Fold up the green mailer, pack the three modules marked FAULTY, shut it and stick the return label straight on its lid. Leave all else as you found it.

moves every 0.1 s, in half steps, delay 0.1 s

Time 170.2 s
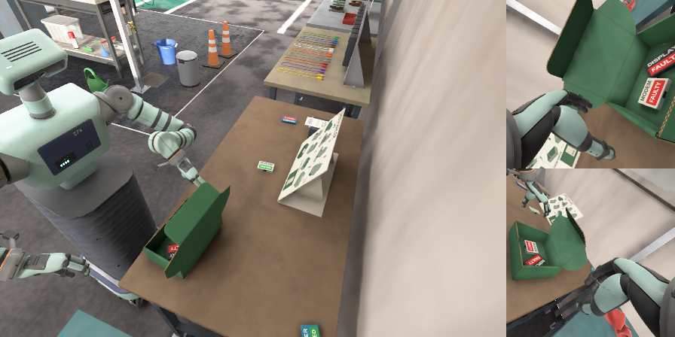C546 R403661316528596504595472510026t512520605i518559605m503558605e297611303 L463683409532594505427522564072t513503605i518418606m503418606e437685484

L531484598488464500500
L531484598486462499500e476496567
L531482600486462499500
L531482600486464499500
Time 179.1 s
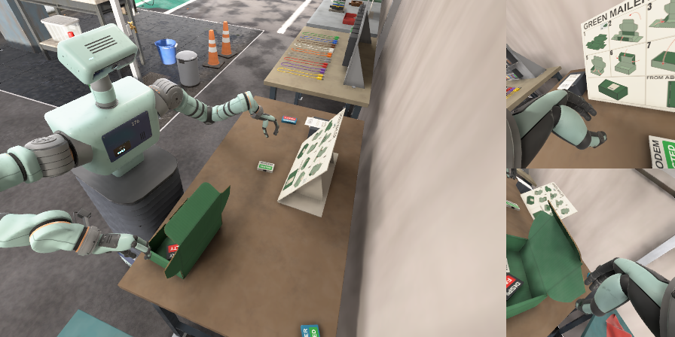C546 R437661329528596502596472503026t512520605i518559605m503558605e331611324 L533689491517593467410501456031t513482604i518439606m503439605e455692532

L458482404500530502500
L458482404498530502500
L458482404498532502500
L458482404498532502500
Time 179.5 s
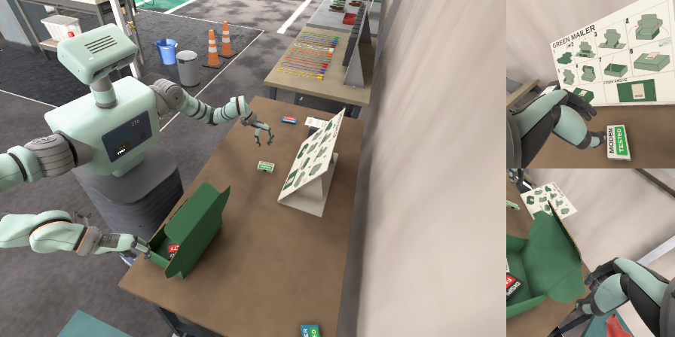C546 R437661329528596502596472503026t512520605i518559605m503558605e331611324 L524686470509593464403501477031t513482604i518439606m503439605e461692528

L458482404498532502500
L458482404498532502500e542494451
L458482404500530502500e542496443
L458482404498530500500e541494439
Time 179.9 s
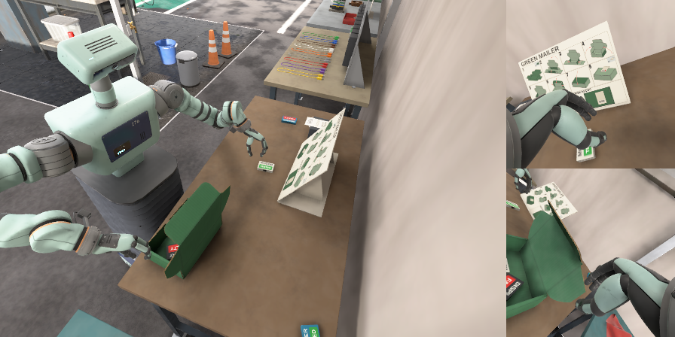C546 R437661329528596502596472503026t512520605i518559605m503558605e331611324 L515683449500593463400501500031t513482604i518439606m503439605e470690520

L461482409498530500500e537494438
L465484420498526502500e530494441
L477488451498516502500
hold
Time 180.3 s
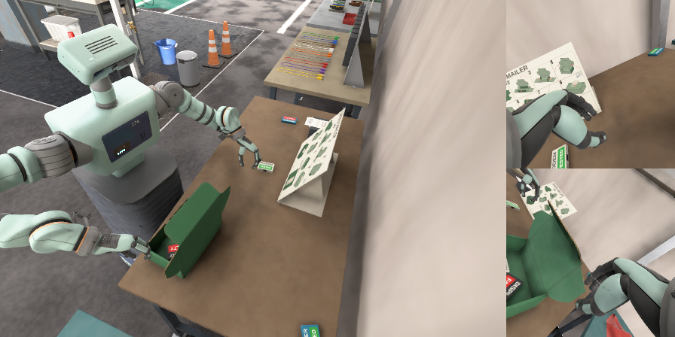C546 R437661328528596502596472503026t512520605i518559605m503558605e331611324 L507680430493593464402501520031t513482604i518439606m503439605e478689508

hold
hold
hold
hold
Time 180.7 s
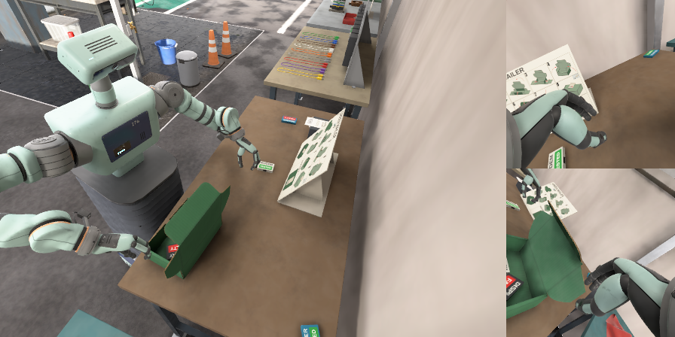C546 R437661329528596502596472503026t512520605i518559605m503558605e330611324 L506679430493593463402501521031t513482604i518439606m503439605e478688506

L500498500
L500500502
hold
hold
L500496502
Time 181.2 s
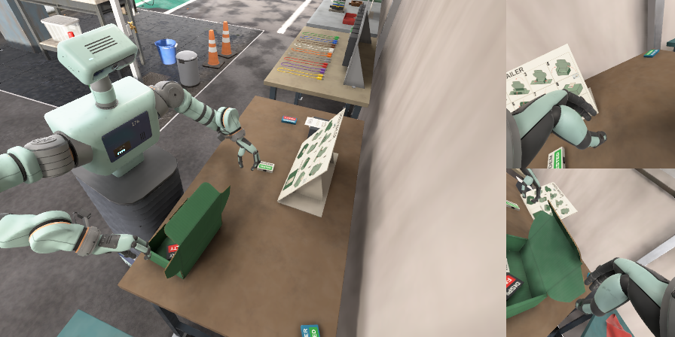C546 R437661329528596502596472503026t512520605i518559605m503558605e331611324 L507680430493593463402501521031t513482604i518439606m503439605e478689506

hold
L508498522500494500500t500506500i500494499m500495500
L523502558500482500500t500511500i500488499m500489500
L534506586500474500500t500516500i500484500m500484500e473504554
L538506597500470500500t500517500i500484500m500484500e464506556
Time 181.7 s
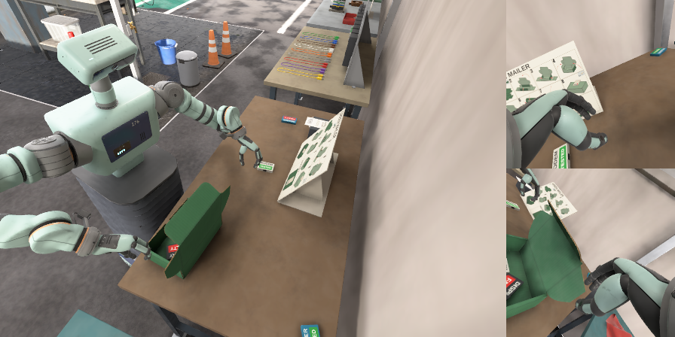C546 R437661328528596502596472503026t512520605i518559605m503558605e331611324 L509680435495593463401500515040t513487604i518434605m503434605e477688511

L541506602500468500500m500489500e465502554
L543508602502466500500e463502550
L543508600502466500500e465502542
L541508600502468498500e466502536
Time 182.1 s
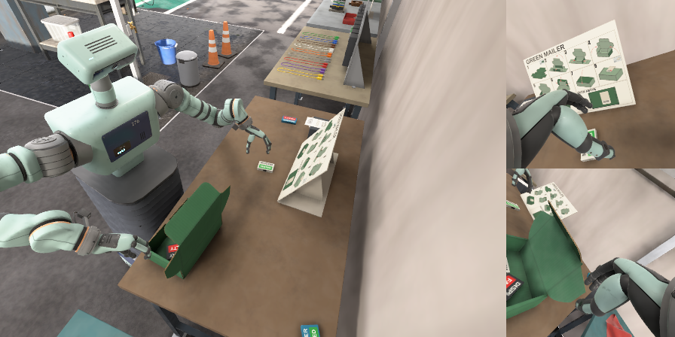C546 R437661329528596502596472503026t512520605i518559605m503558605e331611324 L519682457503593462400500491072t513503604i518419605m503418605e468689523

L541508602502468498500e469504533
L543508602500466500500e473502525
L543506602500466500500e478500520
L541506600502466498500
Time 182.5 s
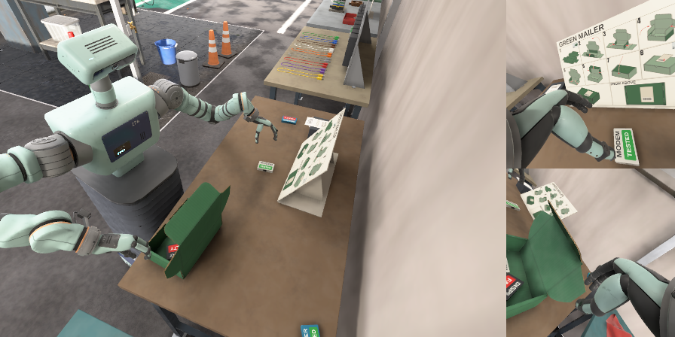C546 R437661329528596502596472503026t512520605i518559605m503558605e331611324 L529684479512593464405500467073t513504604i518418605m503418605e461690531

L543508600502466498500
L543508600500468500500
L541508600500468500500
L541508600502466498500
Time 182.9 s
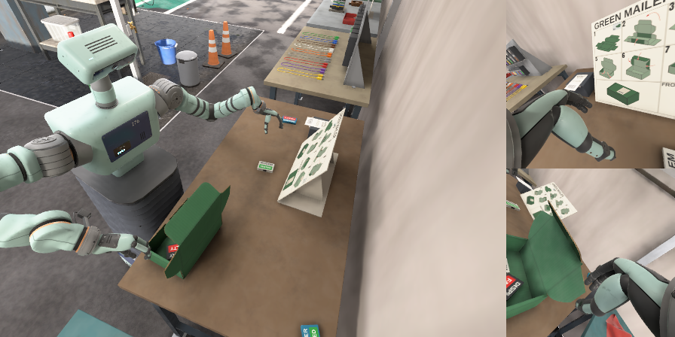C546 R437661329528596502596472503026t512520605i518559605m503558605e331611324 L539686501520593468416499445073t513504604i518418605m503418605e458689534

L543508602502466498500
L543506600502468500500
L541506600502466500500
L541508600500466498500
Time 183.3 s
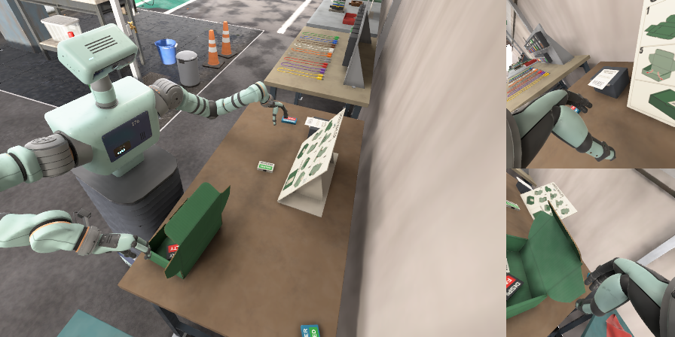C546 R437661329528596502596472503026t512520605i518559605m503558605e331611324 L548688524527593474432499427073t513504604i518418605m503418605e459686537

L543506598500468498500
L543506598502468498500
L541508600502466498500
L542512598502466498500
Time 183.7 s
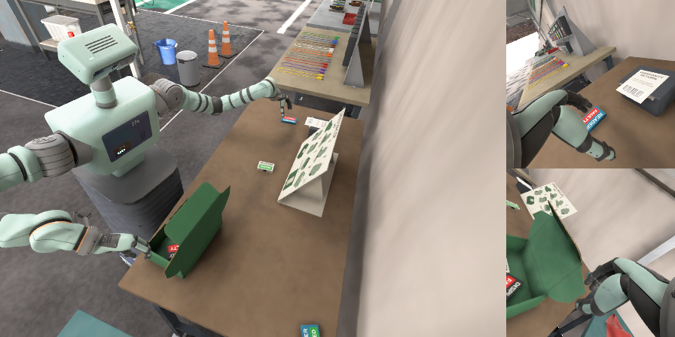C546 R437661329528596502596472503026t512520605i518559605m503558605e331611324 L558690546532593481452499412073t513504604i518418605m503418605e465681537

L535528580502472500500
L520550551502480500500
L509546526502488498500
L502524509
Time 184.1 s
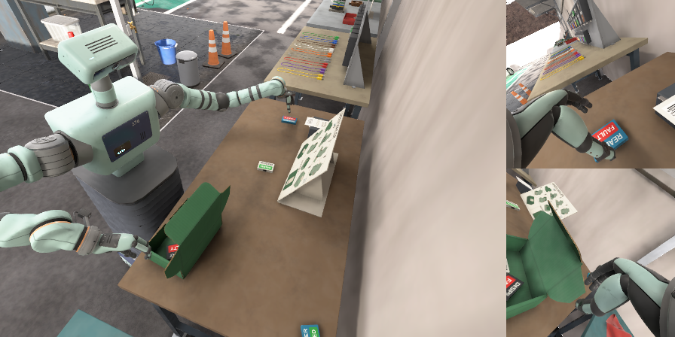C546 R437661329528596502596472503026t512520605i518559605m503558605e331611324 L566697563535593489471499404073t513504604i518418605m503418605e471675536

hold
hold
hold
hold
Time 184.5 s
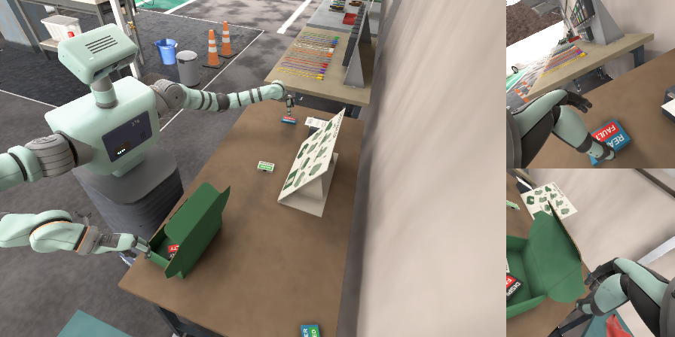C546 R437661329528596502596472503026t512520605i518559605m503558605e331611324 L566701564536593490473500404073t513504604i518418605m503418605e471675535

L498496500
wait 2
L496522497e496504501
L496548497e492510498
L496554499
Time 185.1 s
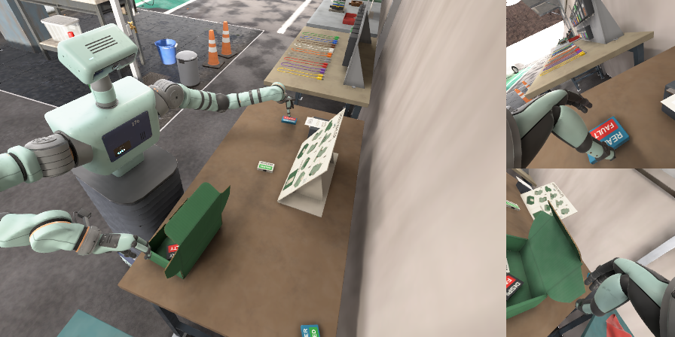C546 R437661329528596502596472503026t512520605i518559605m503558605e331611324 L566705564536593490473500404073t513504604i518418605m503418605e471676536

L496550499
L498540500
L498530500
L498514500
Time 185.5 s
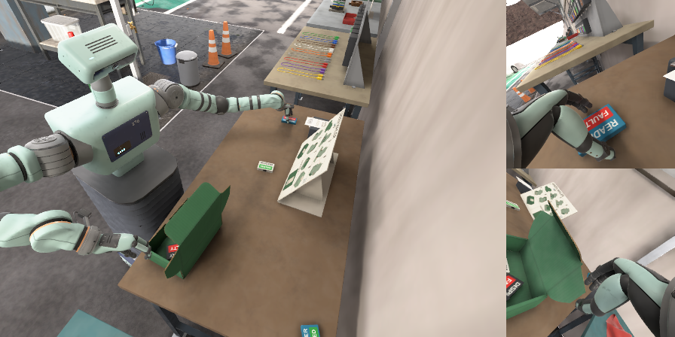C546 R437661329528596502596472503026t512520605i518559605m503558605e331611324 L566715564536593490473500404073t513504604i518418605m503418605e470678534

hold
hold
L498498500504500513500t500496500i500504500m500503500
L500498500505500524500t500491500i500510500m500509500
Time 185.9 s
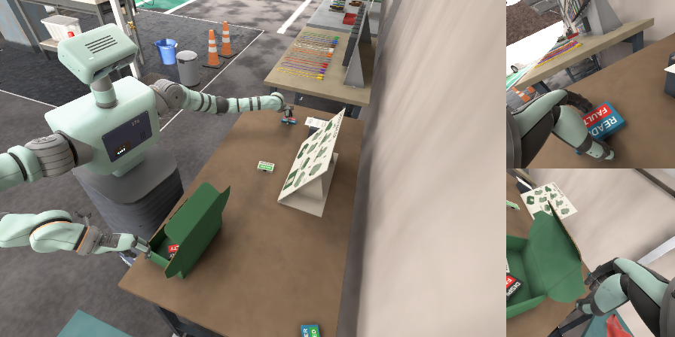C546 R437661329528596502596472503026t512520605i518559605m503558605e331611324 L566717564534593490473500404073t513504604i518418605m503418605e470679534

L502496498505500517500t500487500i500513500m500512500
Lt500488500i500513500m500512500
Lt500488500i500512500m500512500
L496494501t500499500i500501500m500505500
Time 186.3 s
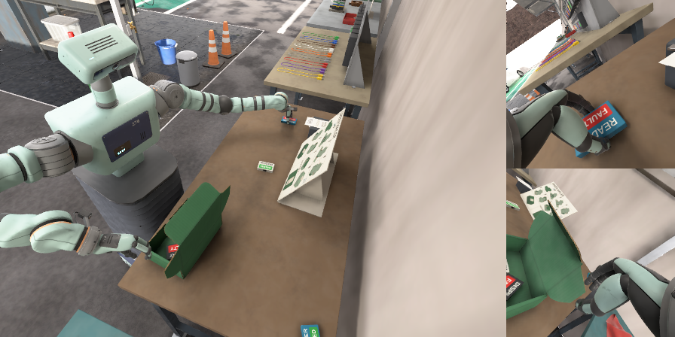C546 R437661329528596502596472503026t512520605i518559605m503558605e331611324 L567717564524597493473500404049t513492604i518431605m503430605e475675531

Lt501486499i499508499m500501499
Lt502471494i499516497m500505498
Lt503461490i499523495m500509498
Lt503463490m500511498
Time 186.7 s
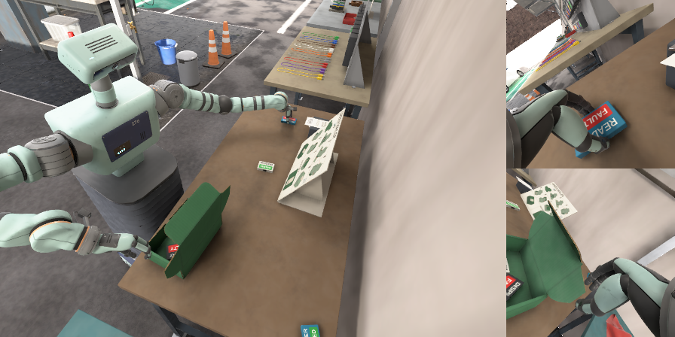C546 R437661329528596502596472503026t512520605i518559605m503558605e331611324 L566717564525597493473500404046t513491604i518432605m503431605e475676531

Lt503462489i499526494m500513498
L498492500m501513497
L498470500
L495446497
L486428479500512500500
